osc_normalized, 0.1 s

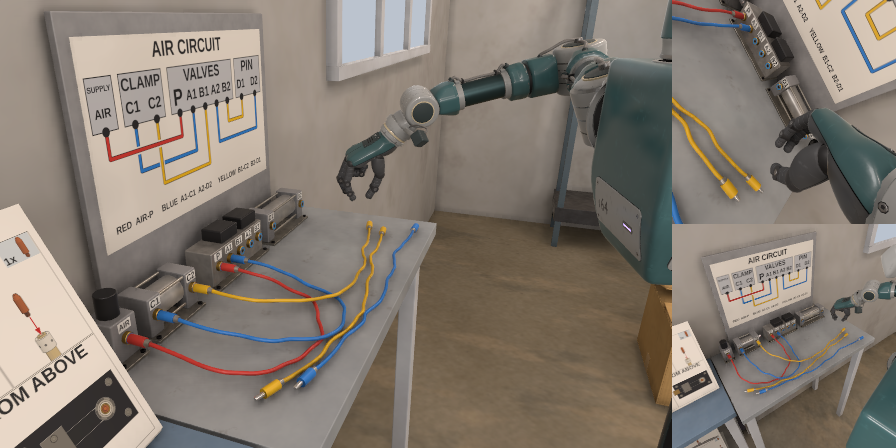R 437 -473 95, 9 -18 -98, 97 23 4, 22, tips 15 29 124, 24 65 125, 6 66 125, -10 40 66, -21 39 60. Base. Camera 356 611 454, 12 -92 -37, -99 -12 0

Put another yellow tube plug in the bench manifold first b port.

[-0.037, -0.058, -0.051, 0.006, 0.010, -0.066, 0.53, 0.000, 0.000, 0.000, 0.000, 0.000, 0.000, 0.000, 0.000, 0.000, 0.000, 0.000, 0.000, 0.000, 0.000, 0.000, 0.000, 0.000, 0.000]
